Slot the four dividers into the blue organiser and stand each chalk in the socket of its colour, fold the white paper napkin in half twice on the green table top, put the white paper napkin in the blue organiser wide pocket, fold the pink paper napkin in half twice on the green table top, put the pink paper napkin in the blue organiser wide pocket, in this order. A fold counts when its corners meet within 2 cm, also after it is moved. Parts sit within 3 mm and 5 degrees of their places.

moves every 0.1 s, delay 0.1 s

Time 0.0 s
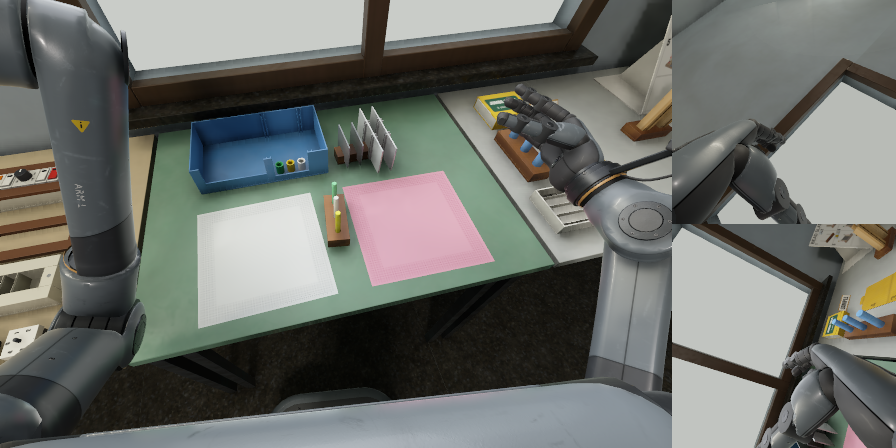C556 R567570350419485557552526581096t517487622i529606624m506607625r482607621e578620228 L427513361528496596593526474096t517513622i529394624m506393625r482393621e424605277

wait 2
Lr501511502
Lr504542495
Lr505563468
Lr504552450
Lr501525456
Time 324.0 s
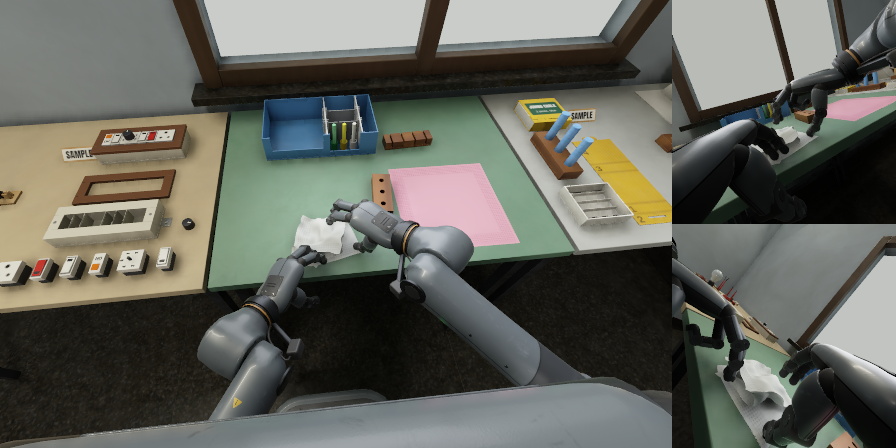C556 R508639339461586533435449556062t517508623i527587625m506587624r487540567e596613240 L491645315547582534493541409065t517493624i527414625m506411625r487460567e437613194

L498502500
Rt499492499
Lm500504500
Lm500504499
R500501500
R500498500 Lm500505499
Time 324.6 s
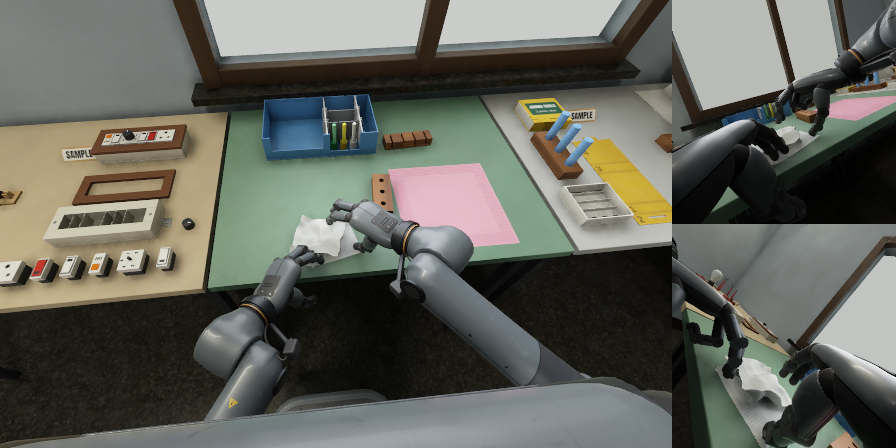C556 R508639339461586533435449556063t517508623i527587625m506587624r487540567e596613240 L490645315547582534493542409064t517493624i527414625m506412625r487460567e436613194

R499488500t500493500
R495478500e494504501
R487476499t500502501 L499503499
R479481497t500505501
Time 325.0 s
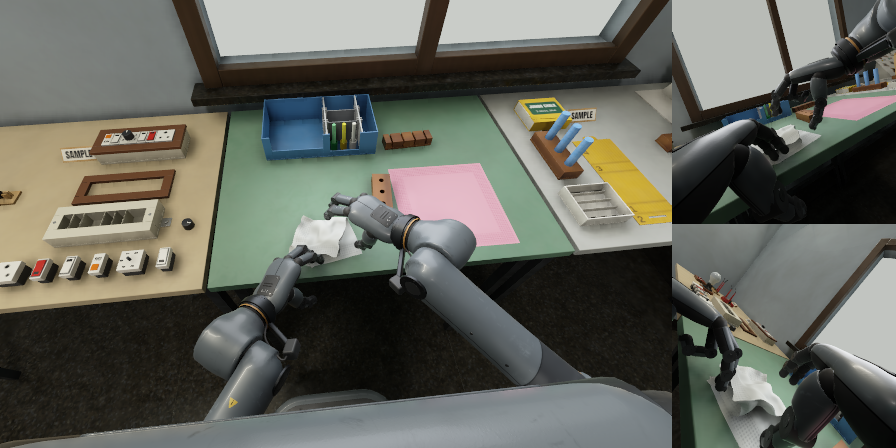C556 R506633339461586533435449556070t516500623i527587625m506587624r487540567e595613240 L490645315547582534493542409064t517493624i527414625m506413624r487460567e436613194

R474490495t500506500
R474498494
R480505495
R487510497
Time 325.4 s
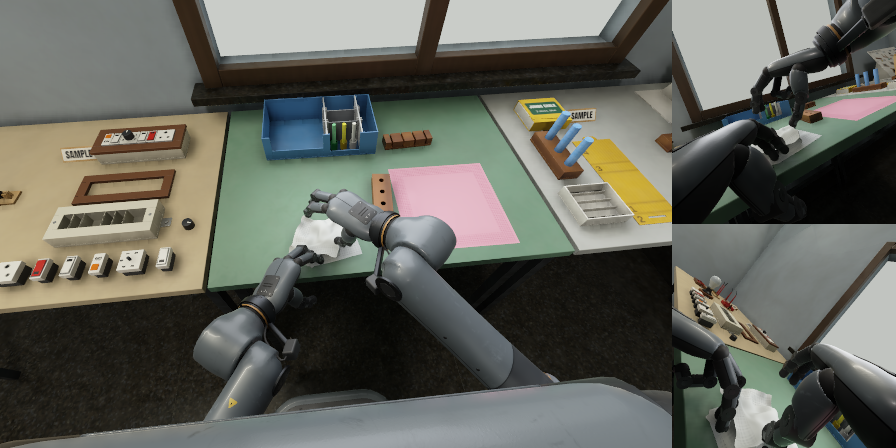C556 R496630337461586533434449556064t517507623i527587625m506587624r487540567e586618241 L490645315547582534493542409064t517493624i527414625m506413624r487460567e436613194

R494511499
R499511500
R502511500
R503510501
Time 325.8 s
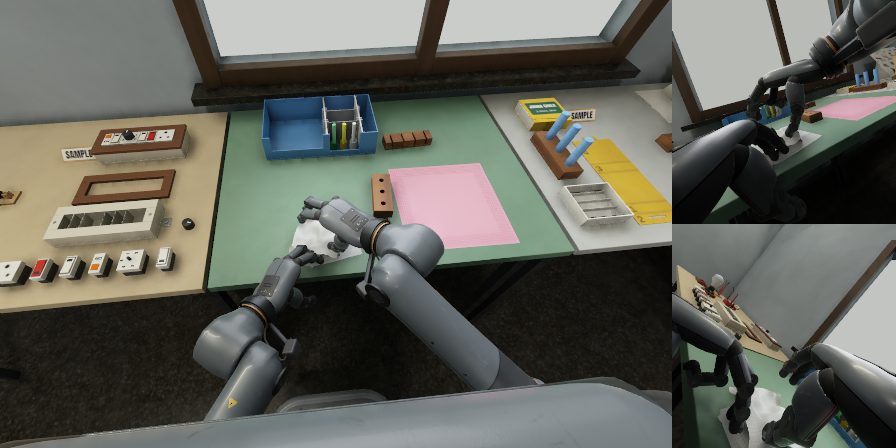C556 R494634336461586533434449556064t517507623i527587625m506587624r487540567e583619240 L490645315547582534493542409064t517493624i527414625m506413624r487460567e436613194

R504509501 Lm500504501
R505508502
R505507502
R504506502 Lm500504500
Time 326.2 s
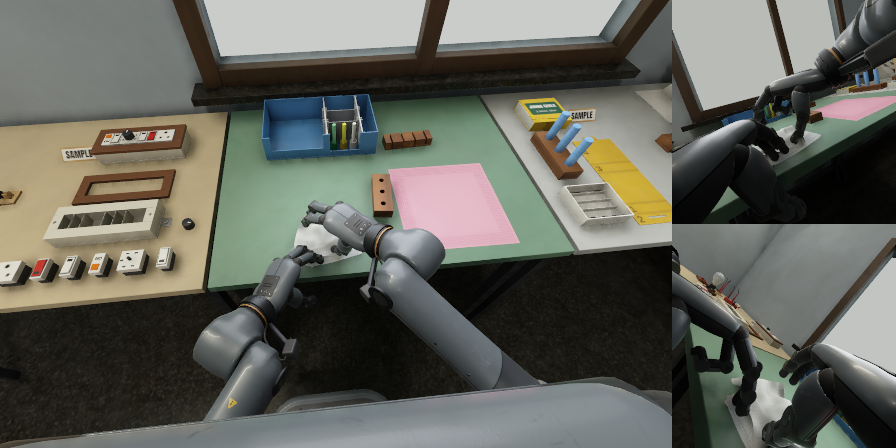C556 R496638337461586533435449556064t517507623i527587625m506587624r487540567e585618239 L490645315547581534493542410064t517493624i527414625m506413625r487460567e436613194

R504504501
R505503501
R506503502
R507502502t499497501
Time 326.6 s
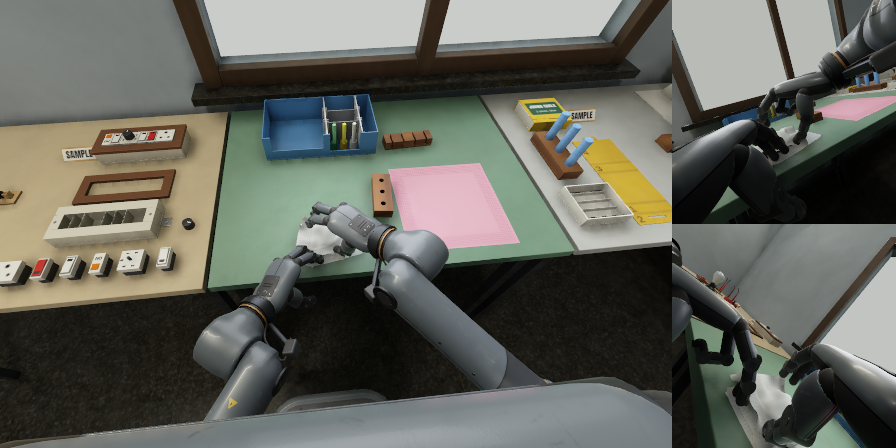C556 R498639337461586533435449556061t518509623i527587625m506587624r487540567e587618239 L490645315547581534493542410064t517493624i527414625m506413625r487460567e436613194

R507501502t499495501
R507502503t498494500
R508502503
R508502503t498493499 Lm500504499
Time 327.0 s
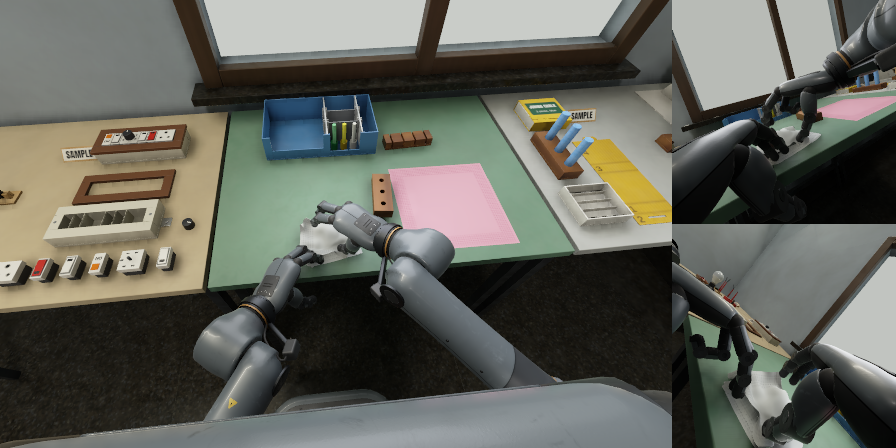C556 R500639338461586533435449556060t518510624i527587625m506587624r487540567e589617240 L490645315547581534493542410064t517493624i527414625m506413625r487460567e436613194

R508502502t497492499
R507502502t497492499
R505502501t497492499
Rt496491499
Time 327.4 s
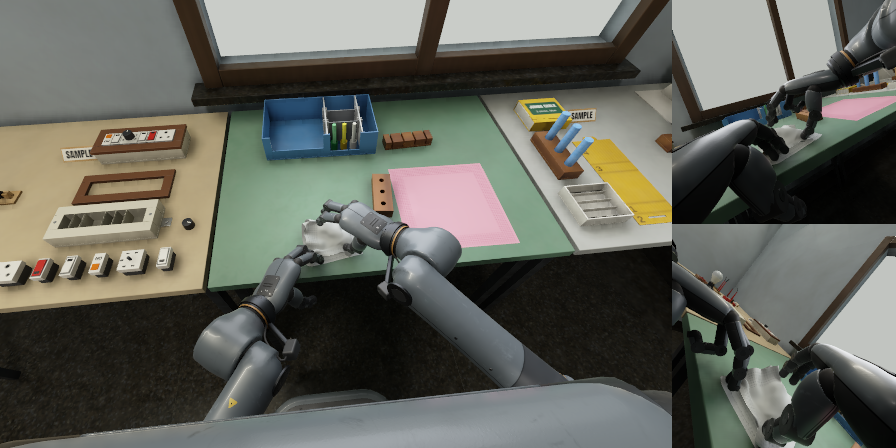C556 R503639339461586533435449556061t518509624i527587625m506587624r487540567e592615240 L490645315547581534493542409064t517493624i527414625m506413624r487460567e436613194

Rt496491499 Lm500505500
R501502501t496490499
L500502500
L500501500
R502504501t496491500 L500499499
L500495498
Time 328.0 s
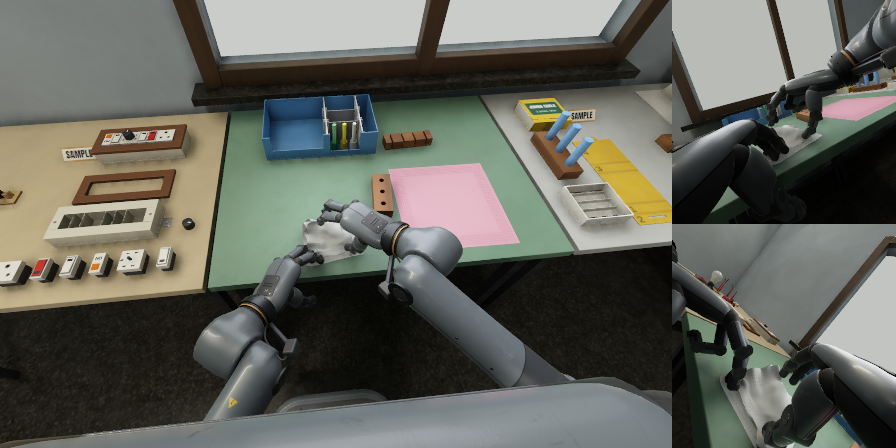C556 R503639339461586533435448556063t518507623i527587625m506587624r487540567e593615240 L490645315547582534493542409064t517493624i527414625m506413624r487460567e436613194

Rt495491499 L499492496
L497488494m500499500
Rt497490499 L494486491m500497500
L491486490m500496500
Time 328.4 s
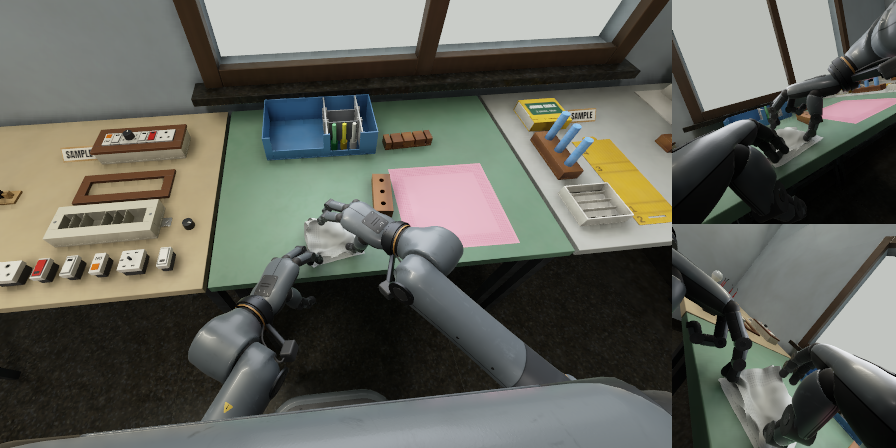C556 R504639339461586533435449556063t516507624i527587625m506587624r487540567e593615240 L490642313547582533493541409062t517493624i527414625m506417624r487460567e435612192

L490489492
Rt499491499 L494495496
L499499499
hold
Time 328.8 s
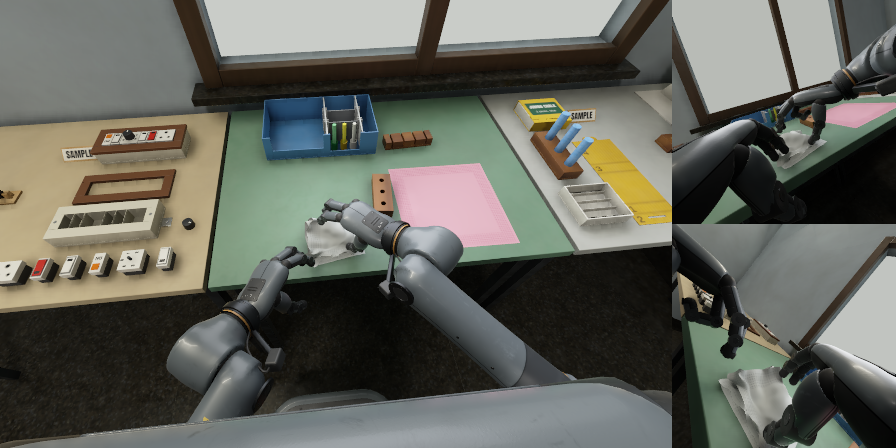C556 R504639339461586534435449556064t515506624i527587625m506587624r487540567e593615241 L486637310547582533493541409063t517493624i527414625m506413624r487460567e432609189

hold
R500505501497500496500t499491498
R498506502494499492500t500491498
R496507503491499490500
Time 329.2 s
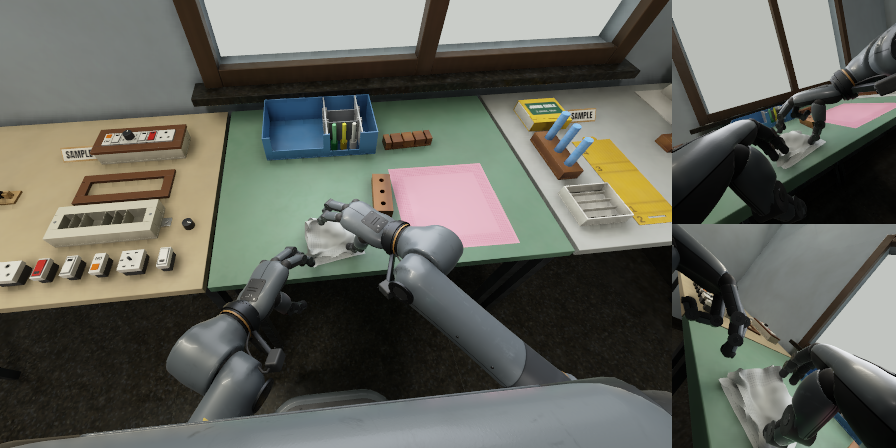C556 R504639339463587532434451557064t516507624i527587625m506587624r487540567e592615241 L486637310547582533493541409063t517493624i527414625m506413624r487460567e432609189

R496508503490499488500
R497508503490499487500t500493500
R497508502489499487500t501494500
R498508502490499489500t501496500
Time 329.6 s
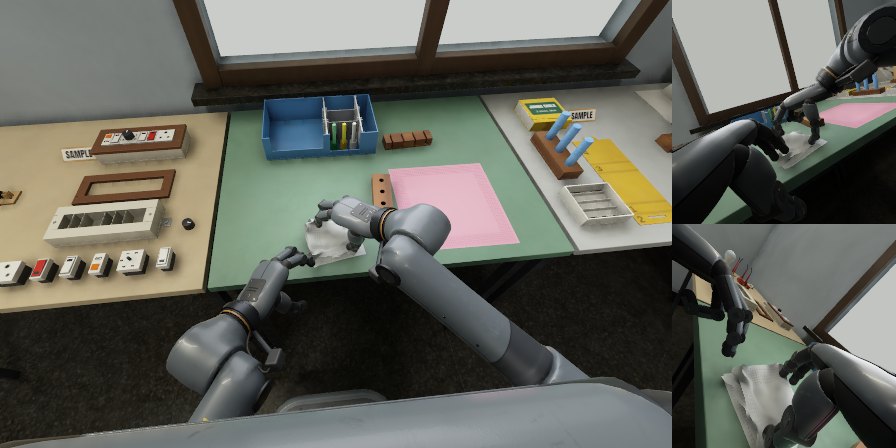C556 R502641340478596520426471561066t516505623i527587625m506587624r487540567e590616251 L486637310547582533493541409063t517493624i527414625m506413624r487460567e432609189

R498507501491499490500t501498499
R498507501492500491500t501499499 L500500500
R498506501494500493500t501500500
R499504500496499494500
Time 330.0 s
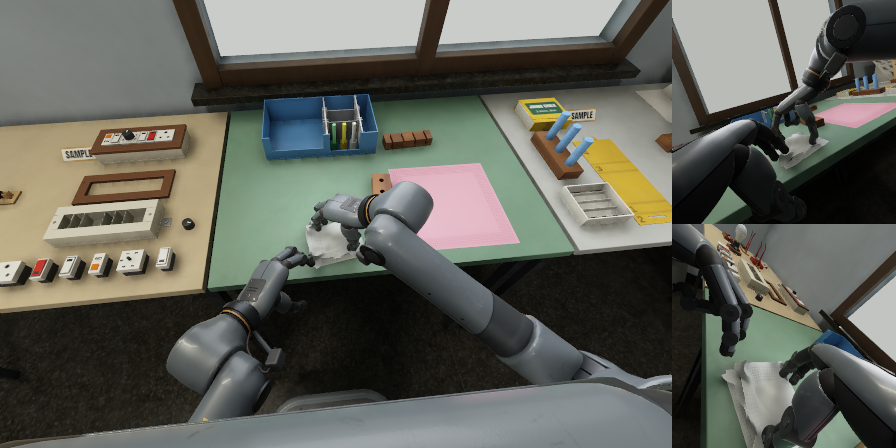C556 R502643340493600506423491563066t516504622i527587625m506587624r487540567e586615262 L486637309547582533493541409063t517493624i527414625m506413624r487460567e432609188

R499504500496499496500t501501500
R499503500497500497500t501501500
Rt501501500
Rt501502500
